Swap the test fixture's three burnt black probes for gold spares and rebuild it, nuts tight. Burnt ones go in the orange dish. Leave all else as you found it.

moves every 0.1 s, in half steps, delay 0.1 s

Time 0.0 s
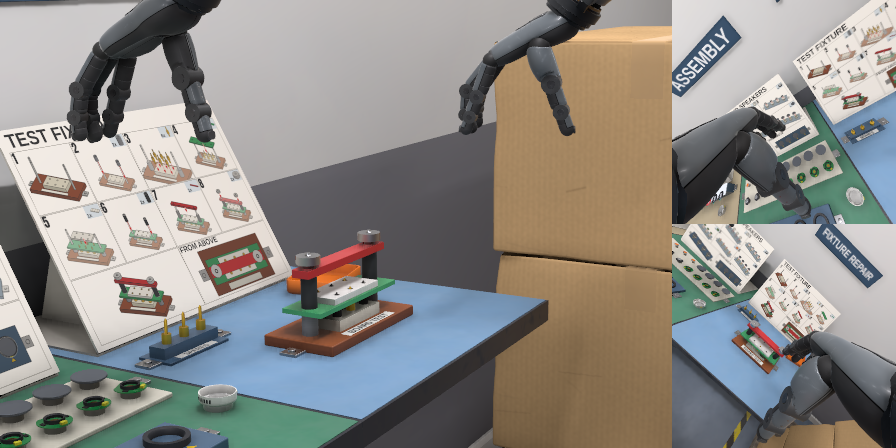C512 R553541575500600500408500539096t517487622i529606624m506607625r482607621e654500526 L454532519499600500591501459096t517513622i529394623m506393625r482393621e476456423

hold
B500500506
B500500521
L498500498 B500500540
R496498497 B500500554
R495498495 L497500493 B500500556
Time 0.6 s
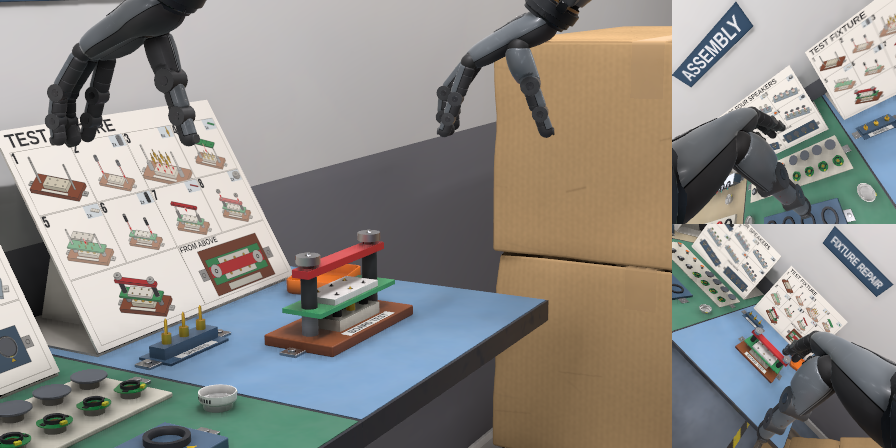C512 R540541571500600500405500530096t517487622i529606624m506607625r482607621e646500533 L448532505499600500595501469096t517513622i529394623m506393625r482393621e480456412

B500500548
B500500531
B500500512
R505502505 L505498509
R505502505
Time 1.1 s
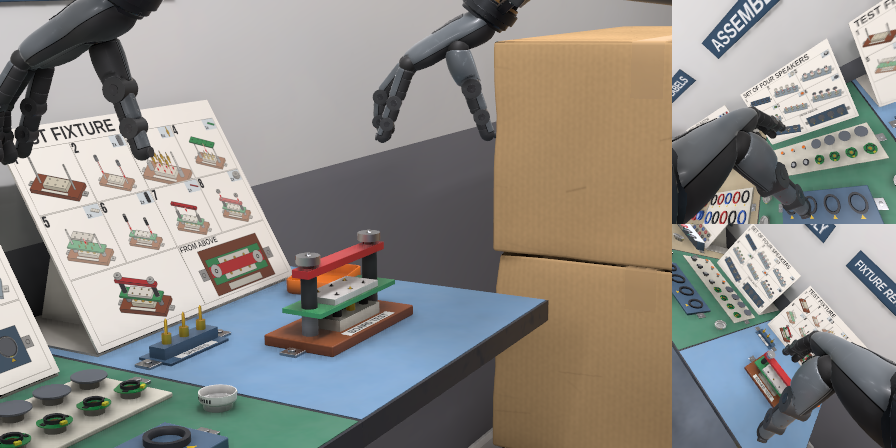C512 R528541564500600500402500520096t517487622i529606623m506607625r482607621e638500538 L444532490499600500598501479096t517513622i529394623m506393625r482393621e485456400

R502500502
hold
hold
hold
hold
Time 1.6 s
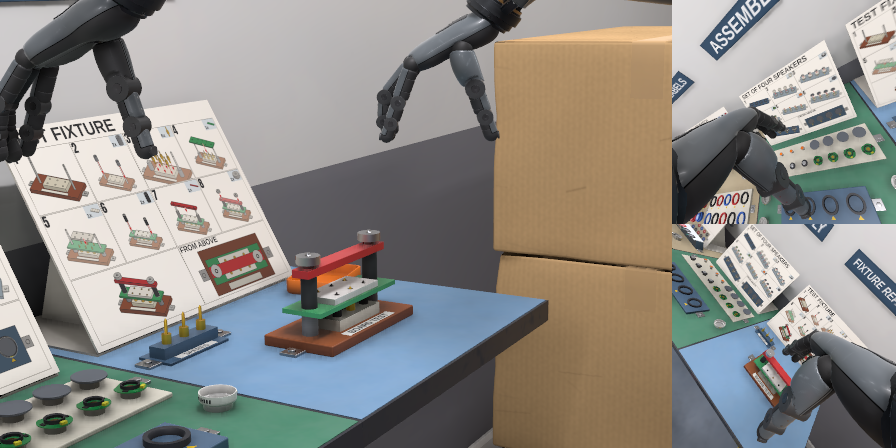C512 R529541565500600500402500520096t517487622i529606623m506607625r482607621e638500538 L444532490499600500598501478096t517513622i529394623m506393625r482393621e484456401

hold
R500506500 L500504500
R500518500e500518500 L500518500e500518500
R500532500e500536500 L500534498e500536500
R500544500e500544500 L500546498e500544500
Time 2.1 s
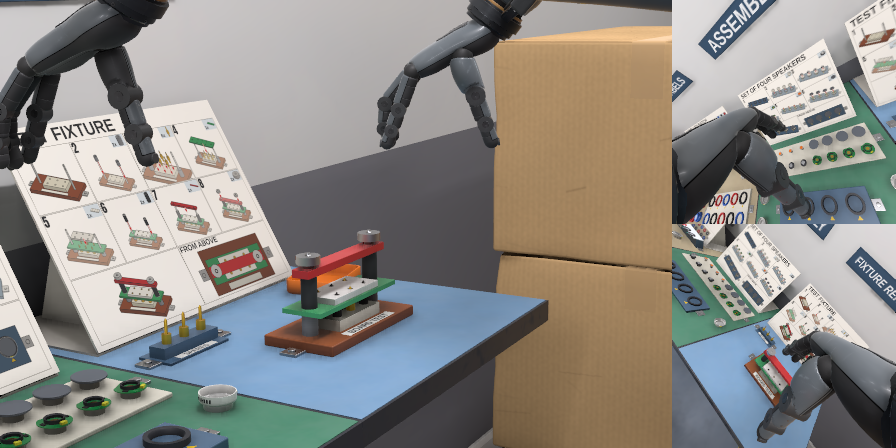C512 R529545565500600500402500520096t517487622i529606623m506607625r482607621e638503538 L444536490499600500598501478096t517513622i529394623m506393625r482393621e484460401

R500552500e500544498 L498552500e500546502
R500550500e500544498 L500548502e500546502
R500542500e500542500 L500542500e500544500
R500538498e500540500 L500538500e500540500
R500534498e500540500 L500536498e500538500
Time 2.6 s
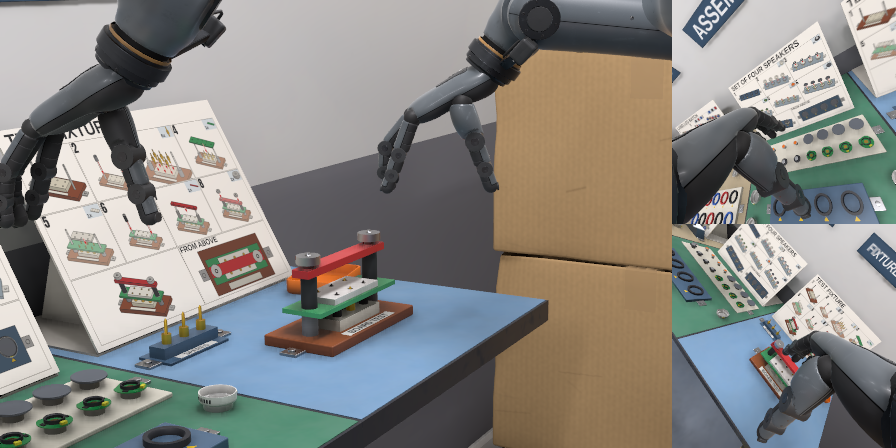C512 R529558565500600500402500520096t517487622i529606623m506607625r482607621e638515537 L444549491499600500598501478096t517513622i529394623m506393625r482393621e484472401

R500524500e500534502 L500524500e500530498
Re499516504 L500508500
hold
hold
hold
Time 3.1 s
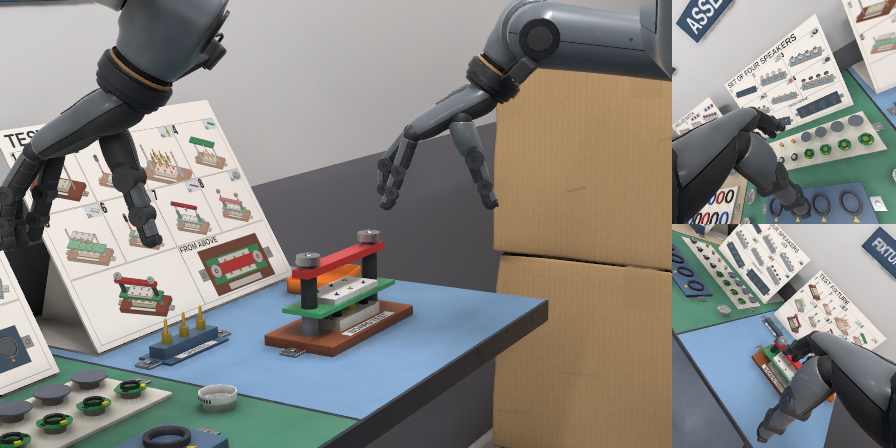C512 R529561565500600500402500520096t517487622i529606623m506607625r482607621e638519538 L444551490499600500598501478096t517513622i529394623m506393625r482393621e484476401

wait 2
Rr500495501
Rr502473499
Rr505441478
Rr504440453
Rr502462448
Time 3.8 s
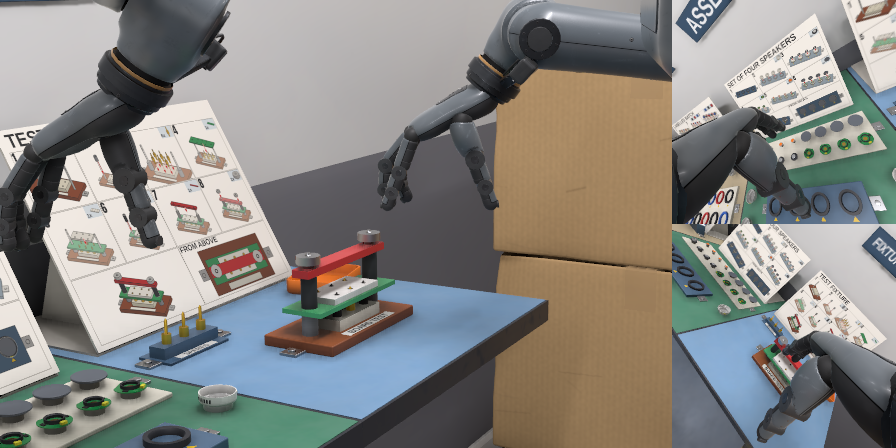C512 R529561565500600500402500520096t517487622i529606623m506607625r486563613e638519538 L444551490499600500598501478096t517513622i529394623m506393625r482393621e484476401

hold
hold
Rr500500496
hold
R495500505502502500500
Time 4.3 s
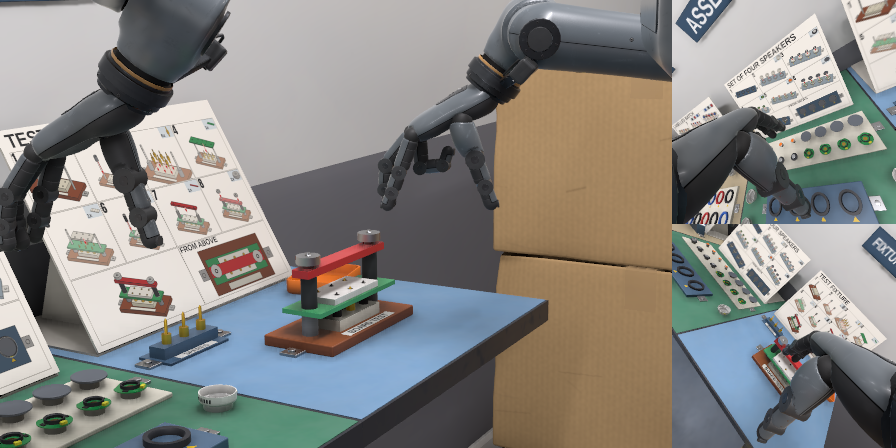C512 R529561565500600500402500520096t517487622i529606623m506607625r487540567e638519538 L444551491499600500598501478096t517513622i529394623m506393625r482393621e484476401

R485502516504506503500e479526493
R475504528504512503500e463546488
R464506537504518503500e448556485
R451508539504520503500e428564482
R440510533504520503500e412570478
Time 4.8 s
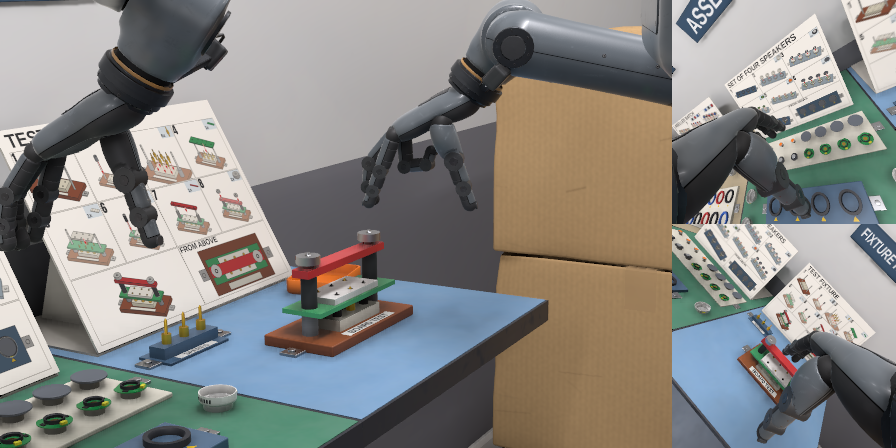C512 R520562573498600503405497532096t517487622i529606623m506607625r487540567e626532535 L444551491499600500598501478096t517513622i529394623m506393625r482393621e484476401

R431510523502522502500e399568473
R423506512500522500500e389560470
R419502497498518500500e386548467
R420498483496514499500e390536468
R425496476496510497500e402524470
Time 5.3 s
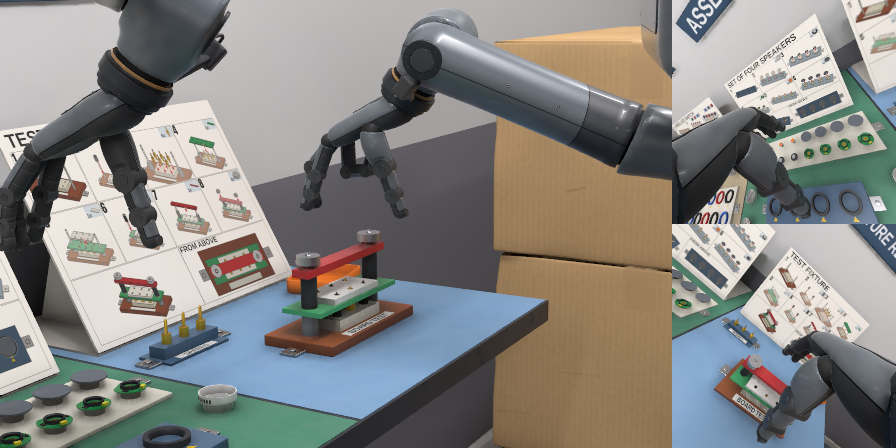C512 R500564575498600502413498548096t517487622i529606623m506607625r487540567e597546527 L444552490499600500598501478096t517513622i529394623m506393625r482393621e484476401

R437492474498508498500e419512473
R455490478498506498500e443506479
R474494486e465502488
R489498494
hold
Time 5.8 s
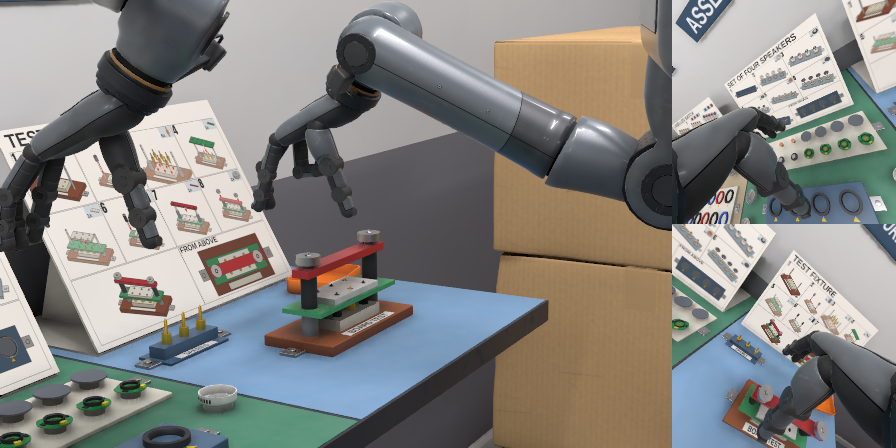C512 R489562570500600500415500552096t517487622i529606623m506607625r487540567e583548522 L444552490499600500598501478096t517513622i529394623m506393625r482393621e484476401

hold
hold
R500506500t500502501i500498501m500498500
R500514500t500507502i499493501m500492500e515498510
R502518500t500511502i499489501m500488500e521498518
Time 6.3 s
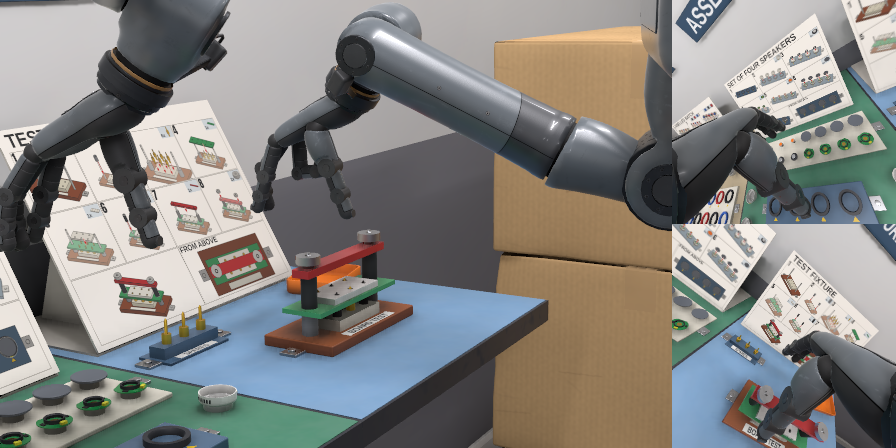C512 R489564570500600500415500552096t517489623i529603624m506605625r487540567e584548523 L444552490499600500598501478096t517513622i529394623m506393625r482393621e484476401

R504518503t500510501i499488500m500488500e520498515
R502518502t500512500i499489500m500488500e516496513
R500516500t500510500i499488500m500488500e516496515
R500516500t500510500i499487500m500488500e516496515
R502518502t500512500i499488500m500488500e514496512
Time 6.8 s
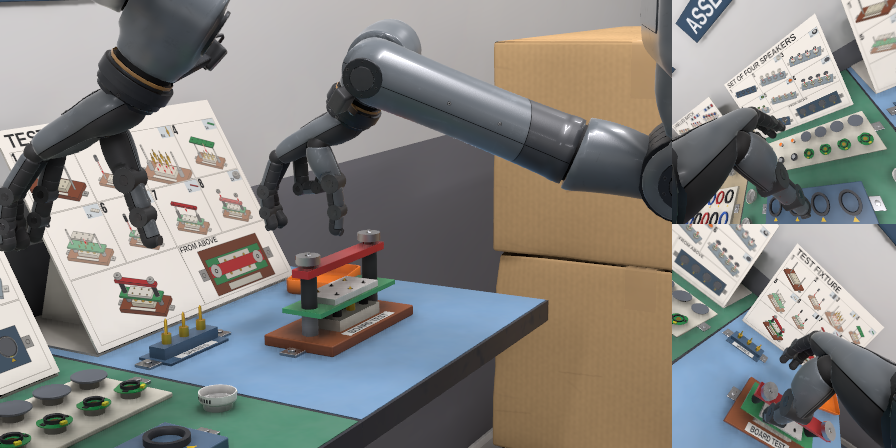C512 R489568570500600500415500552062t517506624i527584625m506585625r487540567e589547527 L444552490499600500598501478096t517513622i529394623m506393625r482393621e484476401

R502518502t500511500i500495500m500495500e511498506
R500518500i500496500m500495500
R500518500t500502500m500497500
R500518502t500498500i500499500m500499500
R502518502t500506499i500496499m500496499r500500499
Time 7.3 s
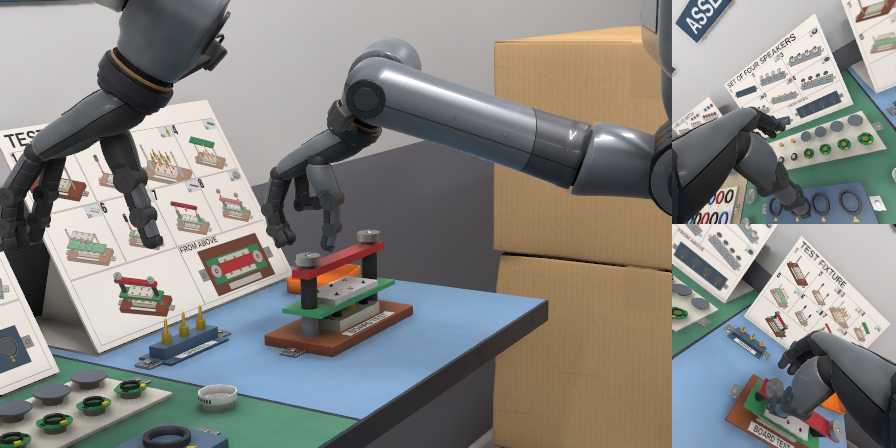C512 R489573571500600500415500552045t517515624i526577625m506577625r487540567e591547528 L444552490499600500598501478096t517513622i529394623m506393625r482393621e484476401

R502516500t500502500i500499500m500499500r500501500
R502516500t500506500i500497500m500497500
R499516504t500499500i500502500m500501500r500500501
R493510519i500501500
R486502534m500501500
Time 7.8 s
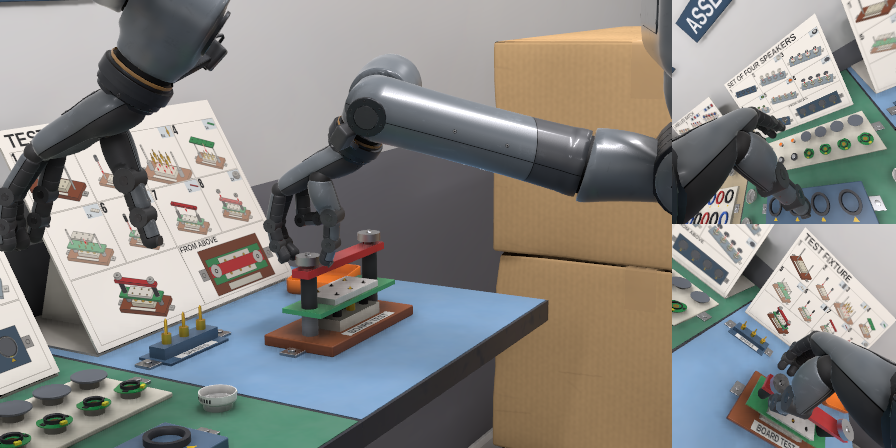C512 R489578573500600500415500552040t517518624i526575624m506576624r487540567e590547528 L444551490499600500598501478096t517513622i529394623m506393625r482393621e484476401

R483500540
R478498537500500502500t500502500
R466498523t500506500
R457498505t501507500
R460498483t502508500
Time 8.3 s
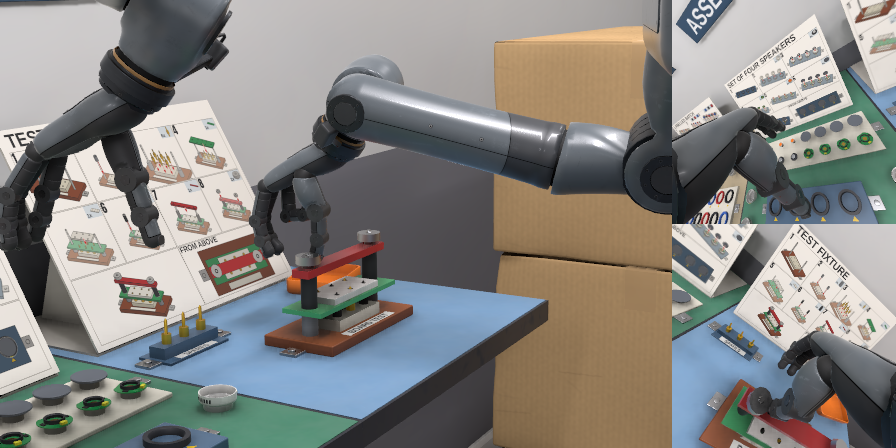C512 R482578580500600500415500552045t514515624i526576624m506576624r487540567e583546533 L444551491499600500598501478096t517513622i529394623m506393625r482393621e484476401

R471498465t504507500
R495498455t505503500
R515498456t504499500
R532500475t502497500
R541502495t500493500
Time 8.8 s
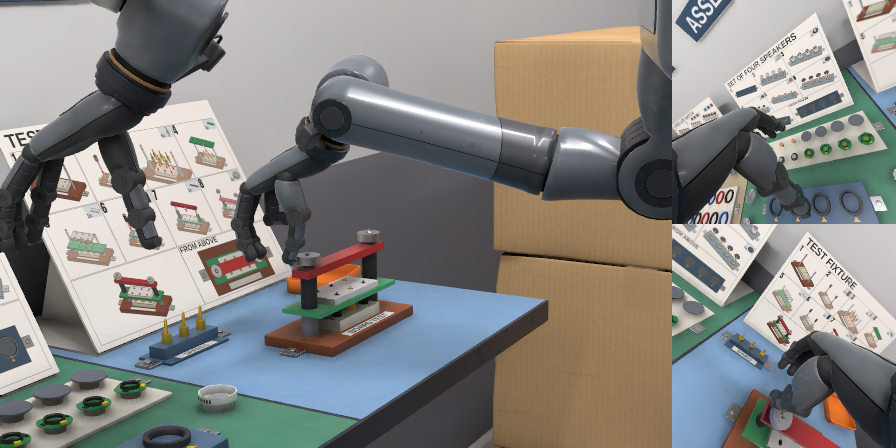C512 R482577571500600500415500552035t520524623i526576624m506576624r487540567e585547529 L443552490499600500598501478096t517513622i529394623m506393625r482393621e484476401

R540502519t498493500
R530502537t495491501 L501500504
R512500549t493493501
R492500551t492501500
R468500533t493507499
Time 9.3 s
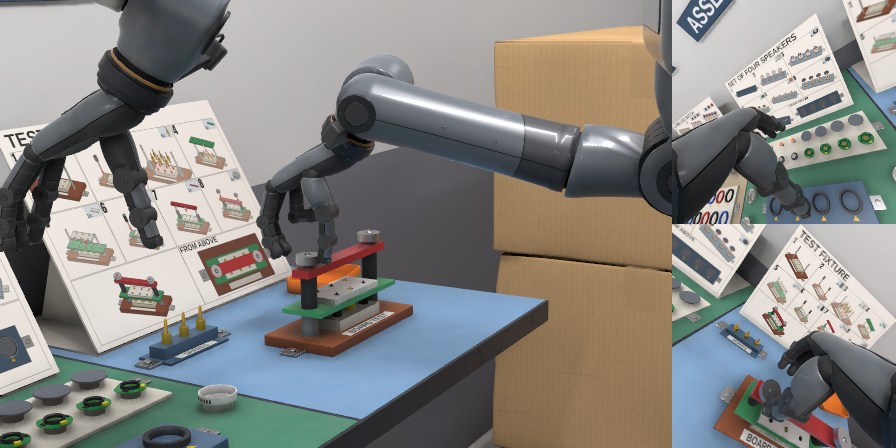C512 R487577579500600500415500552050t518509624i526576624m506576624r487540567e587546531 L444551491499600500598501478096t517513622i529394623m506393625r482393621e484476401

R454500507t495509499
R459498479t498506500 L497500493
R474496463t501505500
R497498457t504502501
R515500458t505498501 L502498498
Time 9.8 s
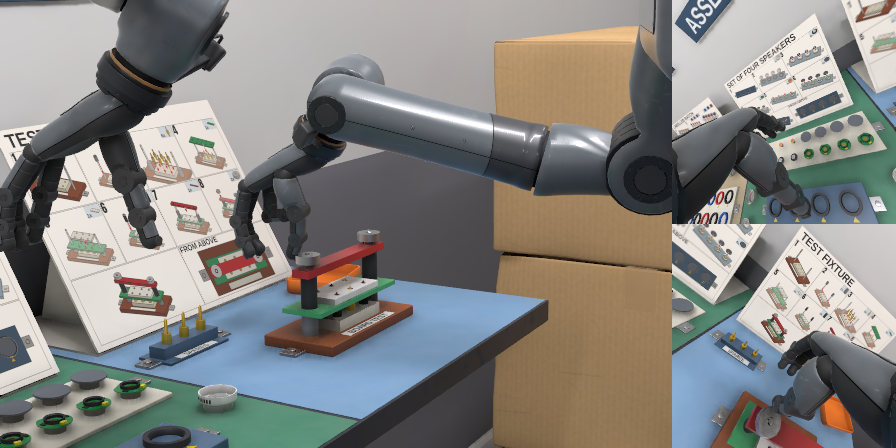C512 R479577575500600500414500552035t513524623i526576624m506576624r487540567e581546531 L444552491499600500598501478096t517513622i529394623m506393625r482393621e484476401

R534502475t504494501 L502500500
R544504493t502490501
R542504515t499488501
R537502536t495487501 L504498503
R518502552t492489501 L503498507
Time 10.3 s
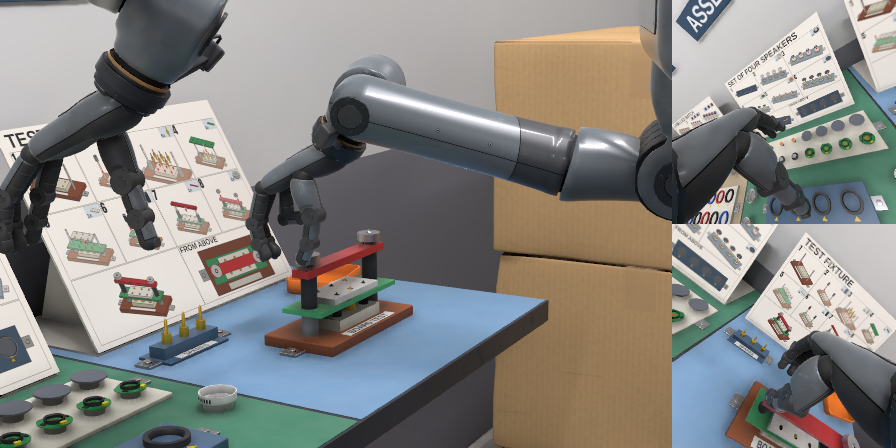C512 R486577572499600499414500552045t525514624i526576624m506576624r487540567e588547529 L443552489499600500598501479096t517513622i529394623m506393625r482393621e484476401

R495504554t489497500
R470502534t493505500
R458500507t496507499
R461498479t501506499 L497500493
R474496461t503506500 L499498492
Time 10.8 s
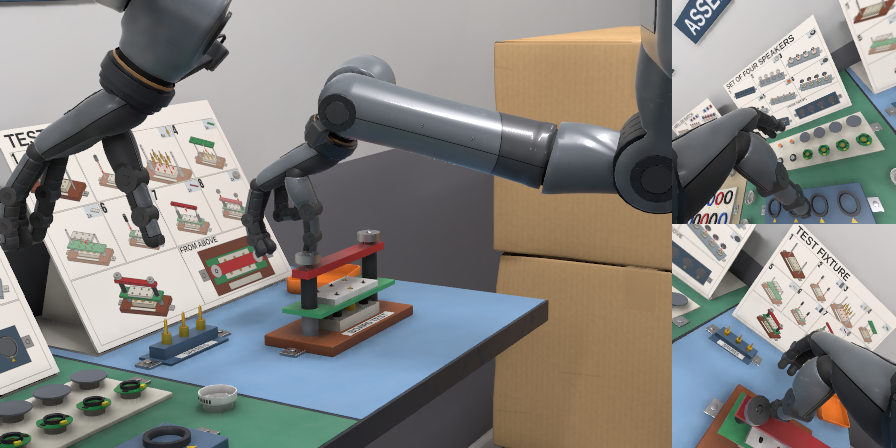C512 R480577579500600500415500552044t511515623i526576624m506576624r487540567e582546533 L444552491499600500598501478096t517513622i529394623m506393625r482393621e484476401

R495498455t507504500 L501498494
R515502456500500500500t507499501
R535504473t505495501
R545502495t502492501 L502500500
R544502517t499491501
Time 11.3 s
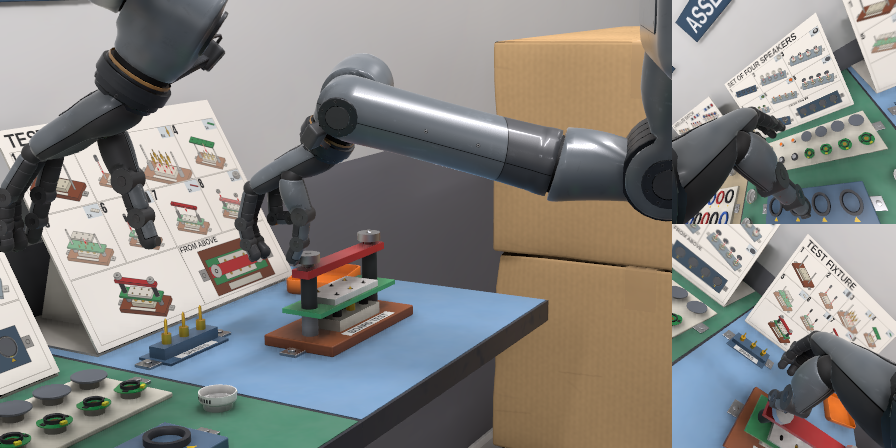C512 R483577571499600500414499551036t522523623i526576624m506576624r487540567e586547528 L443552490500600500598501479096t517513622i529394623m506393625r482393621e484476401

R535502536t496491501 L503498505
R514502549t494493501
R492502549t493500500 L501500506
R471502532t493507500 L499502506
R458500509t495510499
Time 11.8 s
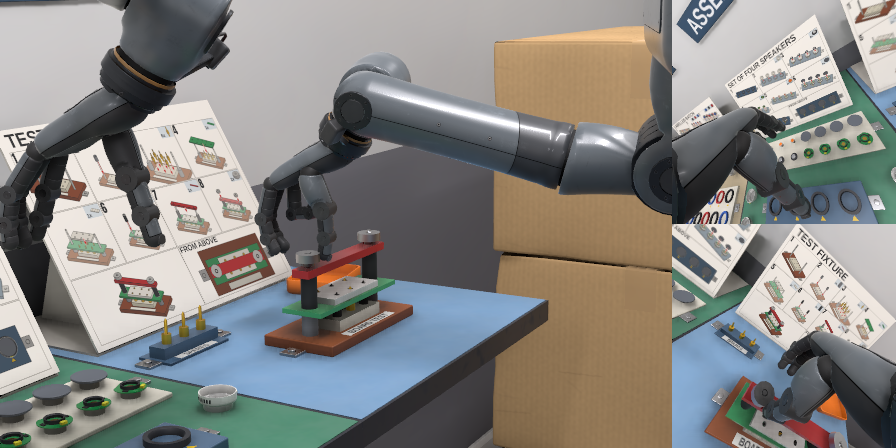C512 R485577580500600500415500552051t516508624i526576624m506576624r487540567e585546532 L444551491499600500598501478096t517513622i529394623m506393625r482393621e484476401

R458498481t498511499 L495502495
R472498463t501510499 L497500493
R493498454t505506500 L501498494
R515500458t505501501 L503498496
R536502476t505496501
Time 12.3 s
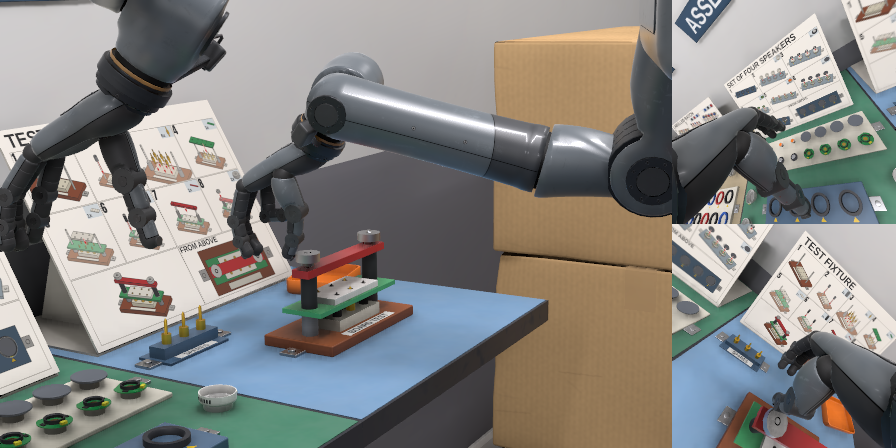C512 R479576572500600500414500551033t515526622i526576624m506576624r487540567e582547530 L443552490499600500598501478096t517513622i529394623m506393625r482393621e484476401

R546504493t503493501
R544504515t500489502
R537504534t496486502 L503498505
R527504535t492487501
R520504528t487492500 L503500509
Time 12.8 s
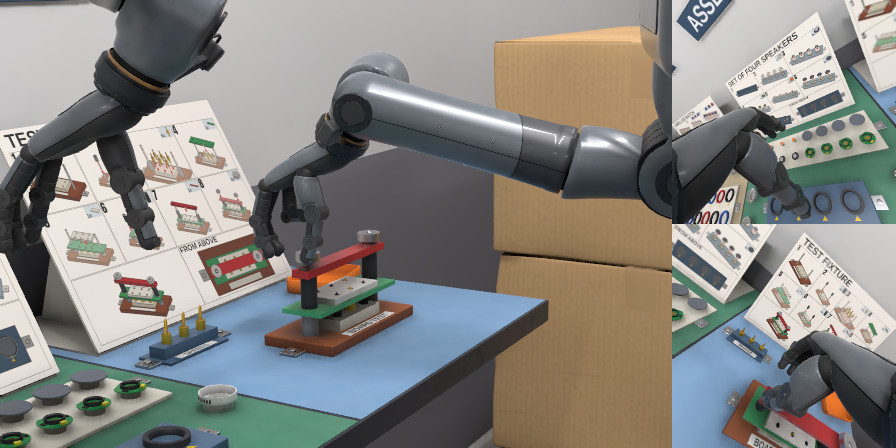C512 R487576574500600500414500552048t524512624i526576624m506576624r487540567e589547529 L443551489499600500598501479096t517513622i529394623m506393625r482393621e484476401

hold
Rt493503499
R499500496t500505500 L497500495
R497498493t502505500 L497498491
R493498503500502500500t503504500
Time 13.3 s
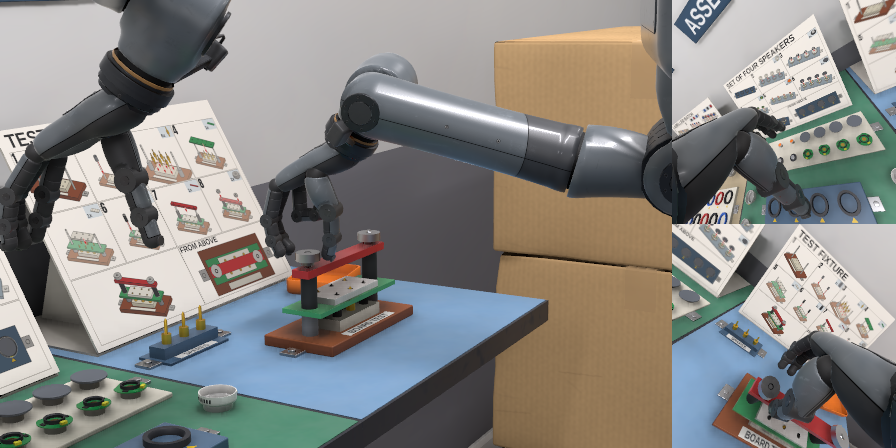C512 R488577576500600500415500552044t515515624i526576624m506576624r487540567e589546530 L443551491499600500598501478096t517513622i529394623m506393625r482393621e484476401

R483500519500504500500t502503500 L502500498
R472500524500508500500t502504500
R461498516500510500500t503507500 L498502502
R458498497500510500500t505509500
R464498474500508500500t507509500 L498502500
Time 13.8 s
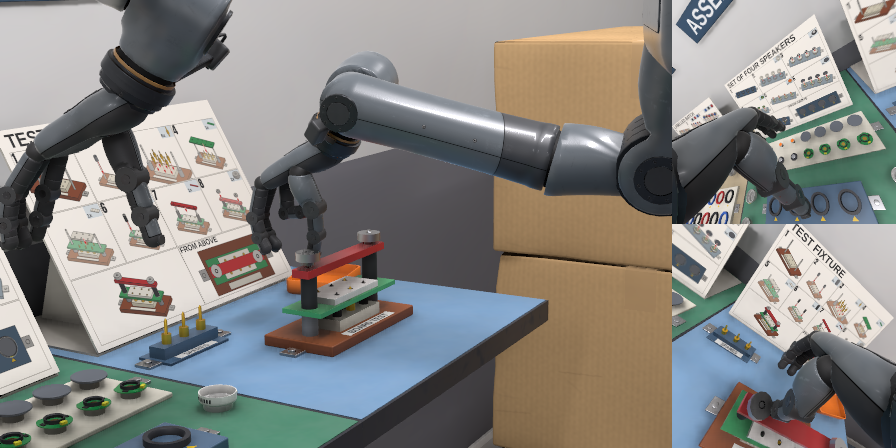C512 R481577580500600500418500557042t513517623i526576624m506576624r487540567e581546532 L444551491499600500598501478096t517513622i529394623m506393625r482393621e484476401

R480500458500508500500t507505500 L499500496
R503500458502510500500t505500500 L501498496
R523500469502510502500t500497500
R537500484500510502500t498496500e536504490
R542500505498510500500e538500506 L501500504
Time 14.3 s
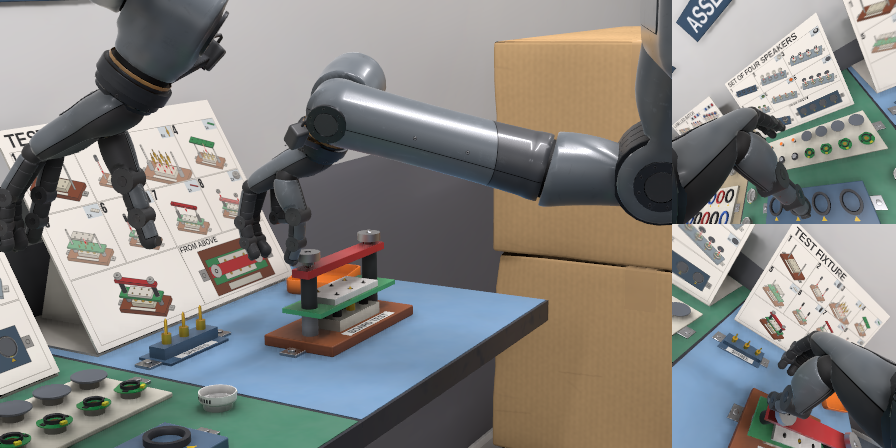C512 R483577571500600500423499564039t519520623i526576624m506576624r487540567e584548526 L444551490499600500598501479096t517513622i529394623m506393625r482393621e484476401

R537500524500508498500t498497500e527498508 L501500504
R522500538500508498500t496498500e511496510
R506500548500508500500t494502500
R487500542500508500500
R467500531500508500500t497510500
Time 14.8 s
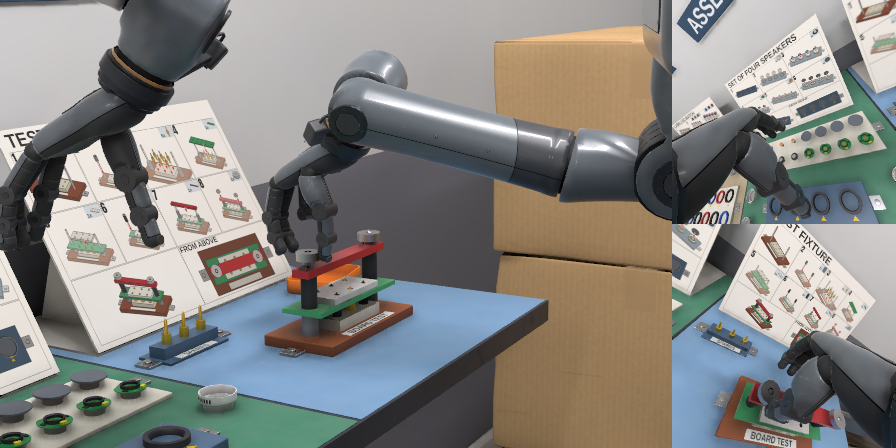C512 R487577579501600500429500570049t514510624i526576624m506576624r487540567e585547529 L444551491499600500598501478096t517513622i529394623m506393625r482393621e484476401

R458500509500508500500t501511500
R456498483502508500500t504511500 L495502495
R470498463502508502500t505507500e483502491
R493500456t505502500e505504493 L501500496
R515500460t503499500e520506487
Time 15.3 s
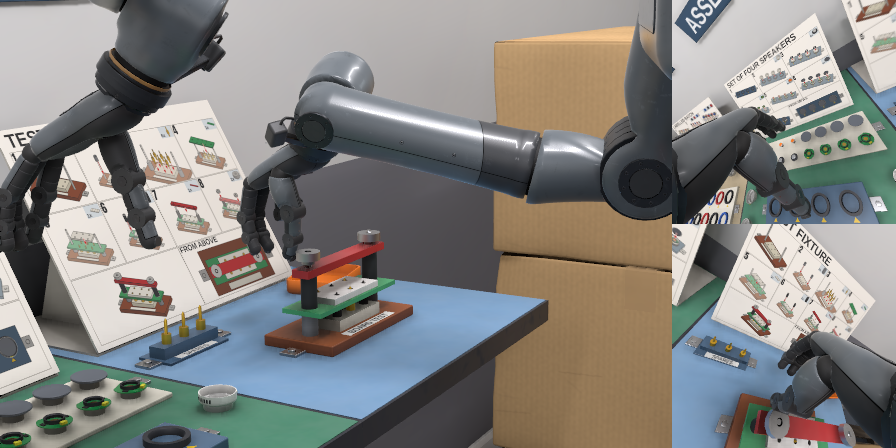C512 R480577575500600501433500574037t516523623i526576624m506576624r487540567e579547528 L443552490500600500598500478096t517513622i529394623m506393625r482393621e484476401

R526500462t501496500
R534500475t500495500
R537500494
R531500507t500504500i500496500m500495500
R515500505t500505500 L500500500
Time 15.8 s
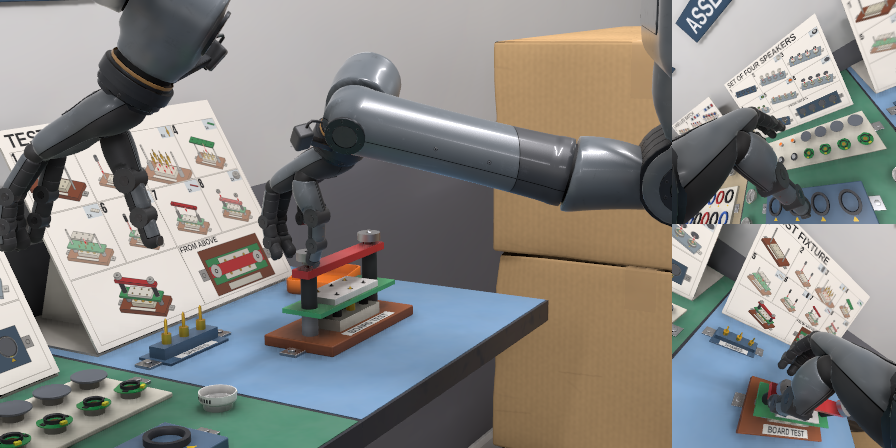C512 R488577570500600501433499574040t517519623i526575624m506575624r487540567e588548525 L444552490499600500598501478096t517513622i529394623m506393625r482393621e484476401

R506500501i500496500m500495500
Rt500504500i500496500m500495500
R498500498i500496500m500495500
Rt500503500i500496500m500495500
Rt500503500i500496500m500495500
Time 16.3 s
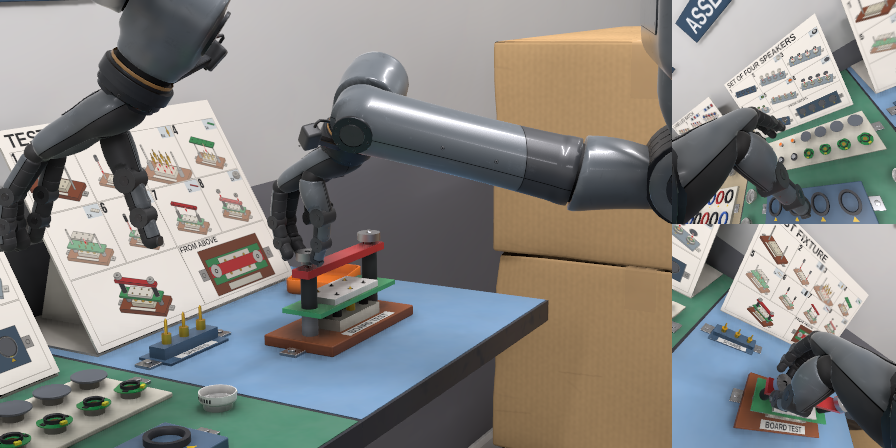C512 R489577570500600500433500574027t517525623i525569624m506568625r487540567e588548524 L444552491499600500598501478096t517513622i529394623m506393625r482393621e484476401

Rt500499500i500496500m500501500
R500500500500490500500i500496500m500501500
R500498500500476500500i500496500
R500498500500466500500i500496500
R502498500500462500500i500495500
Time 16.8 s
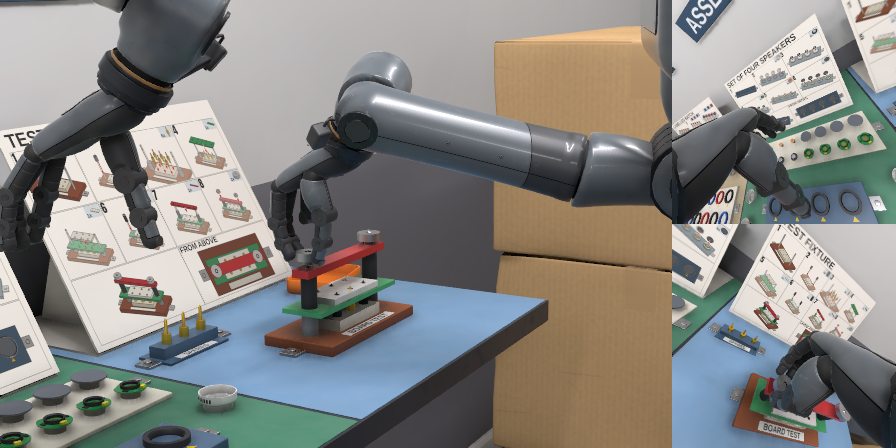C512 R489576570500600500422500563025t517524624i525563625m506568625r487540567e591547528 L444552491499600500598501478096t517513622i529394623m506393625r482393621e484476401

R502498500500470500500i500495500
R500500500498486500500t500502500i500499500m500499500
R500500500t500507499i500498499m500496499r500500498
R500500500500500500500t500512498i500496498m500494498r500500497
Rt500507499i500497499m500497499
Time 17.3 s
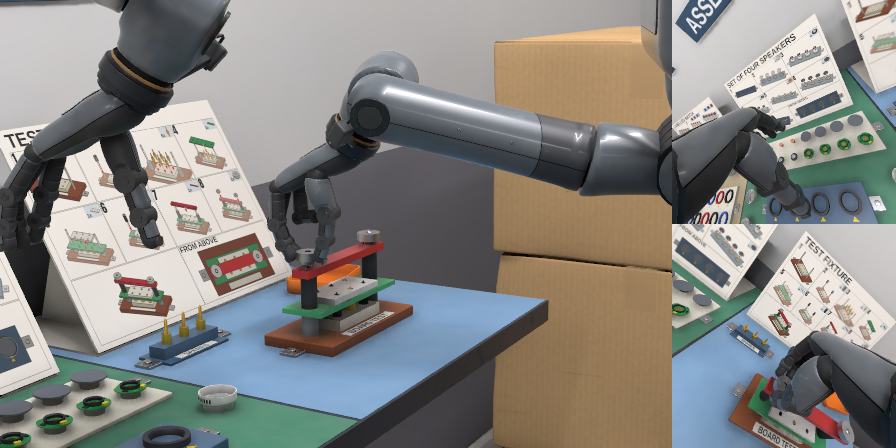C512 R489576570500600500414500552022t517525623i525561625m506567625r487540566e593546531 L444552491499600500598501478096t517513622i529394623m506393625r482393621e484476401

R502490500t501508498i500496498m500496498r500500497
R502474502i500497499r500500497
R506464499t501509498i500495499m500494498r500500497
R518466491r500500497
R540478480
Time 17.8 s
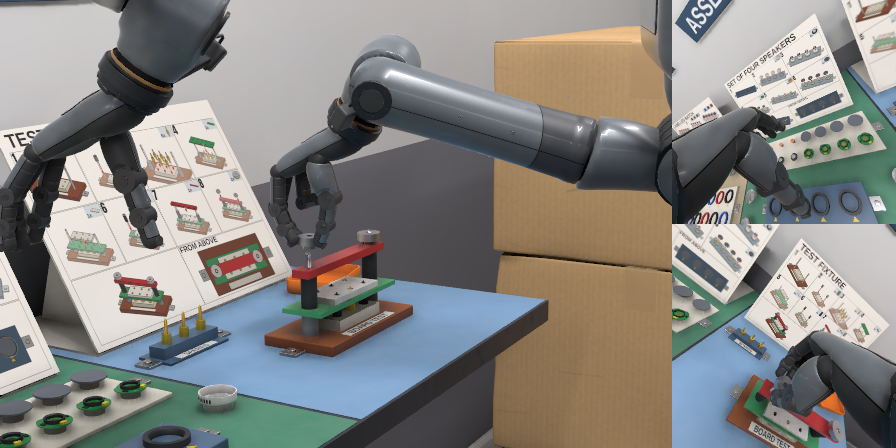C512 R491570569500600500414500552020t517526623i525560624m506566624r487540561e594546532 L444552491499600500598501478096t517513622i529394623m506393625r482393621e484476401

R564490470r500500497 L500498498
R577506464
R577524464t500511498r500501498
R564550470t500513497i500495498m500494498r500501498
R546578479t500511497
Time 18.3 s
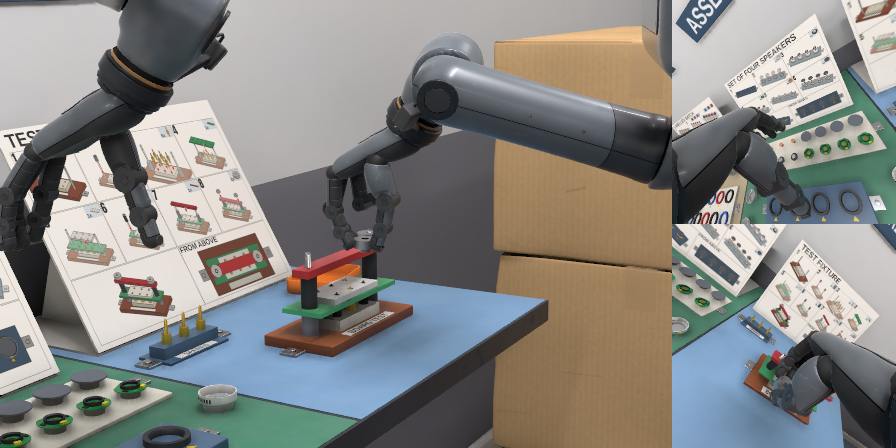C512 R509574561500600500415499552020t517527623i525559624m506566624r487541558e613543521 L444551490499600500598501478096t517513622i529394623m506393625r482393621e484476401

R531596487t501508498i500497499m500495498r500501499
R517600493r500501499
R509588495t502509498m500494498e507496495
R504568499t501511498i500496499r500501500e505496509
R502546500t501512497m500493498
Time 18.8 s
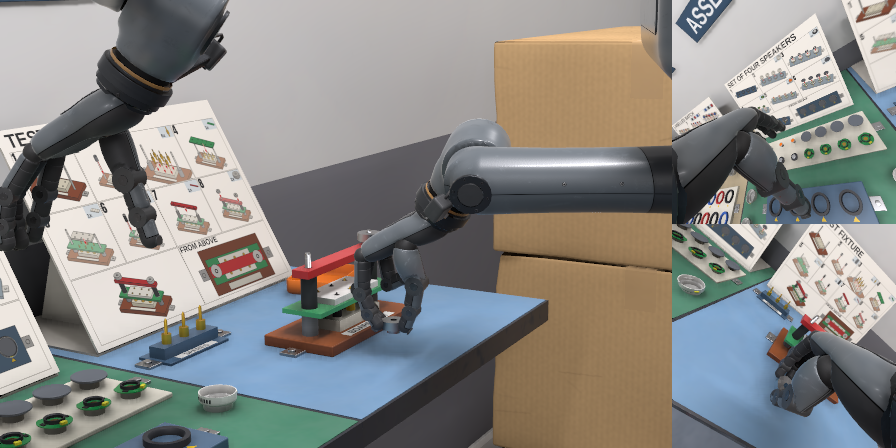C512 R514598559500600500414500552020t517526623i525559624m506566624r486542556e618541517 L444551490499600500598501478096t517513622i529394623m506393625r482393621e484476401

R500526500500500500500t501513497i500495499
R500512500t501510498i500496499
Rt501508498i500497499m500494498
hold
hold
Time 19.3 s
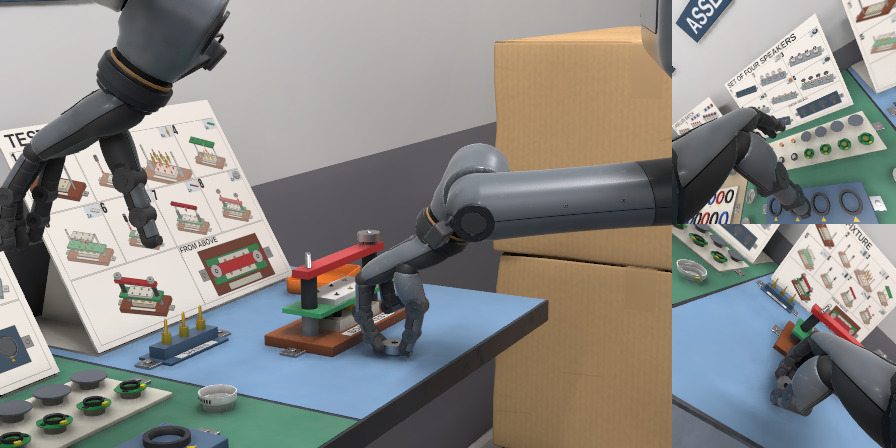C512 R514602559500600500414500552020t517526623i525560624m506566625r486543557e618542517 L444551490499600500598501478096t517513622i529394623m506393625r482393621e484476401

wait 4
R502502500t500504499i500499499m500497499
Rt500499500i500499500m500499500
Ri500501500m500501500
Rt500498500i500502500m500502500
Rt500498500i500503500m500503500
Rt500497500i500503500m500503500
Rt500496500i501510500m500504500r500499504
Rt500498500m500502500r500499505
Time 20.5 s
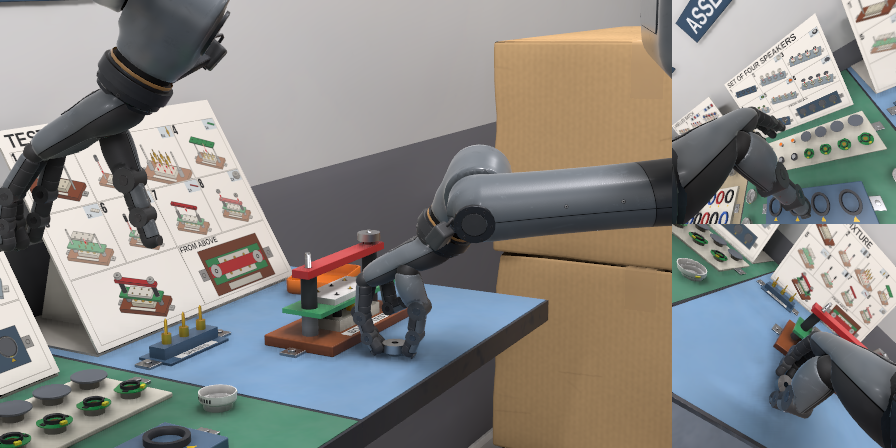C512 R514602559500600500415500552028t517522623i525564624m506571625r486543557e618542517 L444551490499600500598501478096t517513622i529394623m506393625r482393621e484476401

Rr500499505
Rr500499505
R500490500r500499505
R500476500r500499504
R500456500
